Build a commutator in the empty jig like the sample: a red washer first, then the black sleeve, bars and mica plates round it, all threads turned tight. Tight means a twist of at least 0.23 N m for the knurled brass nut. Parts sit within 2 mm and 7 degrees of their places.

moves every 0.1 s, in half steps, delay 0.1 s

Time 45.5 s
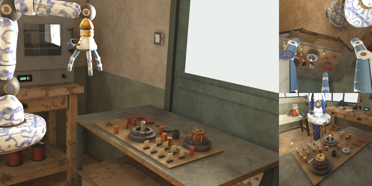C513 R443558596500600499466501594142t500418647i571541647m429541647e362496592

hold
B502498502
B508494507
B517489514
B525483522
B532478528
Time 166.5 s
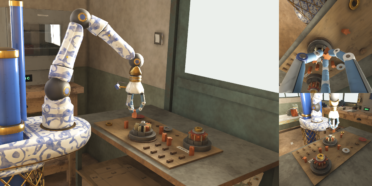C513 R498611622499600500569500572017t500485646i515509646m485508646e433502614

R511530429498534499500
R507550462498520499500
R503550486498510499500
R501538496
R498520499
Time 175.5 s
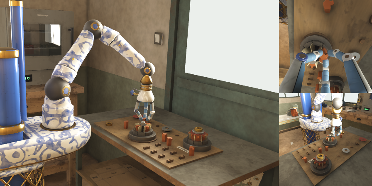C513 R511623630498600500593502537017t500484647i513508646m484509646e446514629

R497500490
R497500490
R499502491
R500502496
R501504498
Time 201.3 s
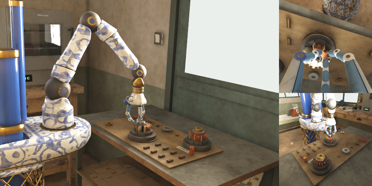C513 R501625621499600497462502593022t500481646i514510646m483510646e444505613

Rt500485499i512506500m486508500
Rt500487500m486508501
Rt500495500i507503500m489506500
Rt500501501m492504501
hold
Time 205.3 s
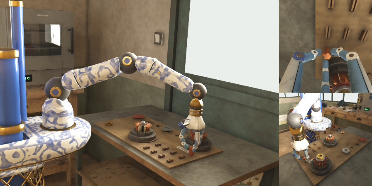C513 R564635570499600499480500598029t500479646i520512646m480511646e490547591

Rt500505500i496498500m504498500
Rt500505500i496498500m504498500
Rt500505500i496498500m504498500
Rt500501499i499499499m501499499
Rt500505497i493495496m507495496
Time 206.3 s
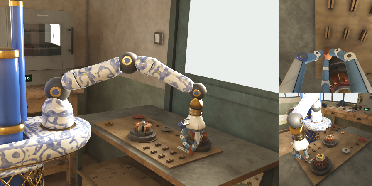C513 R564634570499600499480500598017t500486646i516509645m485509646e490547591

R463448524501508498500
R436444543500512500500
R412448560499514502500e432408557
R399456565499518502500
R393464570499522502500
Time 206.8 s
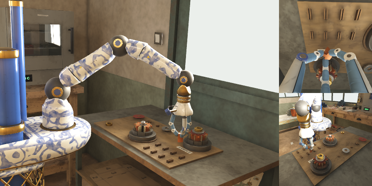C513 R549622580500600500489500599017t500486646i516509645m485509646e479529599

R390466571499522502500
R390468573499522502500
R392470571500520504500
R396480568500518504500e415452518
R405492561501516503500
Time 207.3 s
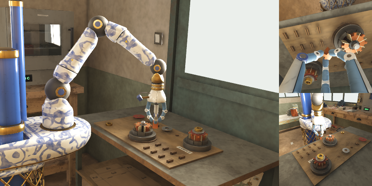C513 R518613601500600499510501599017t500486646i516509645m485509646e450507609

R430516546499510502500
R459538527499506502500
R484546513
R494540504
R498522499501500503500
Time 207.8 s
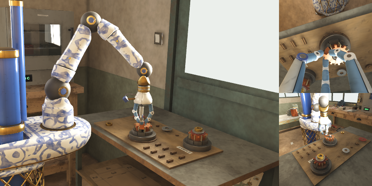C513 R508622607500600499515501599017t500486646i516509645m485509646e446506611

R501506498
hold
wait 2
R500500504501500498500
R502502507
R503502510501500498500
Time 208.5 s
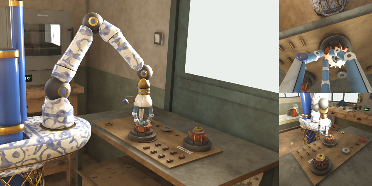C513 R508623608500600500515500599017t500486646i516509645m485509646e447506612

R503502510
R500500511
R500500511
R502500507
R502502505
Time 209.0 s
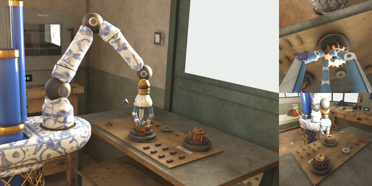C513 R508624610500600500516500599017t500486646i516509645m485509646e447507613

R501504503i485492492
R500506500
hold
hold
R500500500
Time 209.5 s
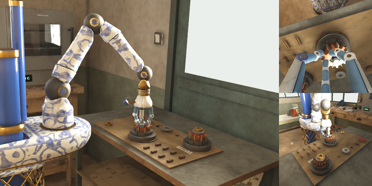C513 R509625611500600500515500599017t500486646i516509645m485509646e448507613

hold
Rt500509496i488494494m513493493
R498500499t500504499i495498498m505497498
Rt500499500i501500500m499500500
R500500500i501501500m499501500
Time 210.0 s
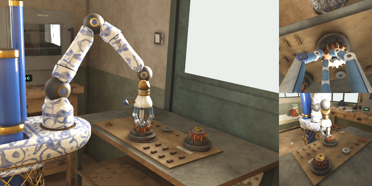C513 R508625611501600500515500599019t500485646i516510646m485509646e448507613

Rt500498499i501501500m498501500
Ri502501500m498501500
Rt500494500i505503500m495503500
Rt500487501i512507501m489507501
Rt500483501i518511500m482510500
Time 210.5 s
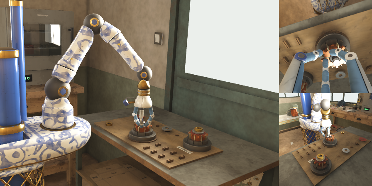C513 R509625611500600500515500599024t500482646i519511646m482510646e448507613

Rt500481501i524514500m478513500
Rt500486500i523513499m479512499
hold
Ri511507499m499500500
Ri501501501m506497501
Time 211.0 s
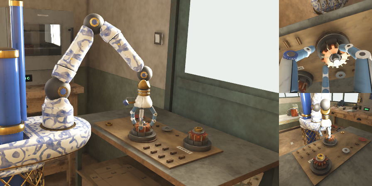C513 R509625611500600500515500599082t500458647i547527645m455526645e448507613

Ri492495501m507496501
Ri489494502
Ri491495501
hold
R500498500
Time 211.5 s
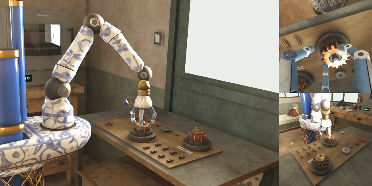C513 R509625611500600500515500599072t500458647i539523647m462522646e448507613

R500482500
R500464500
R504446506
R513438516
R530450533
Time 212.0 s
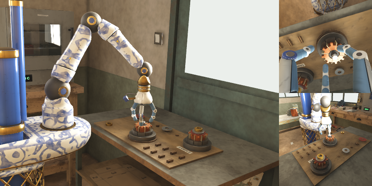C513 R509616612501600500515500599070t500458647i538522647m463522646e443504611

R543472549499500502500
R543488549e525524536
R532496534
R515498517
hold
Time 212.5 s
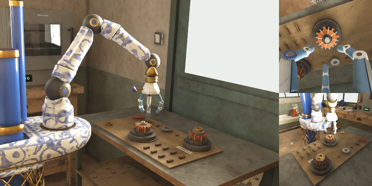C513 R518611622500600499516501599070t500458647i537522647m463522646e448508617

hold
R500500500
R499498502t500497500i502501500m498501500
R499492514t500492500i506504500m493504500
R495488530t500488500i510506500m490506500
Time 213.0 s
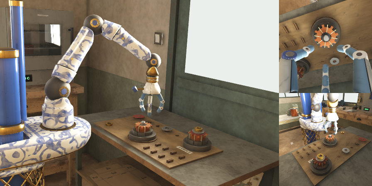C513 R518610623500600500516500599075t500454647i539523647m461523647e447508617

R489498560t500490500i509505500
R484516588m495503500
R483530607
R482536617
R479538623500500500500
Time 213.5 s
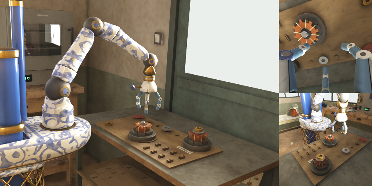C513 R515615646500600499516501599094t500445647i548527647m452528647e446512626

R477538624
R478538622e496546565
R479538623
R481538624
R481538619
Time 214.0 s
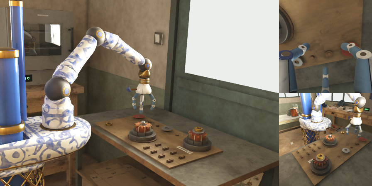C513 R509625679500600498516502599095t500445647i548528647m452528647e446525643

R483538609
R485540593
R491538561
R495534530
R500520511
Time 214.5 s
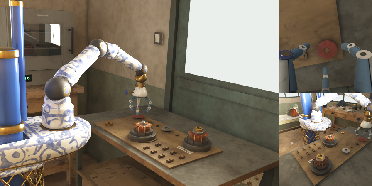C513 R506635699500600498516501599095t500445647i548528647m452528647e448539653

hold
hold
R501498498
hold
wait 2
R501498498
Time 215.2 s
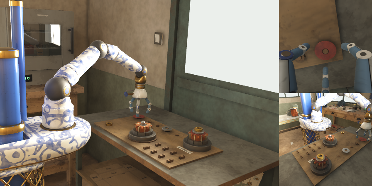C513 R506636700500600499516501599095t500445647i548528647m452528647e448539653

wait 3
R502508501t500506500i496498500m504497500
R502516501
R500522500i496498500m504497500
R500524500t500505500i496498500m504498500
R500520500i496498500m505498500
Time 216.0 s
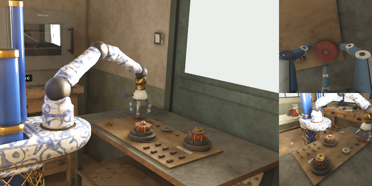C513 R506639700500600499516501599085t500450647i544526647m456525647e449541654

R500512500t500505500i496498500m505498500
Rt500505500i496497500m504498500
Rt500505500i496497500m504497500
Rt500505500i496497500m504497500
Rt500505500i495498500m504497500
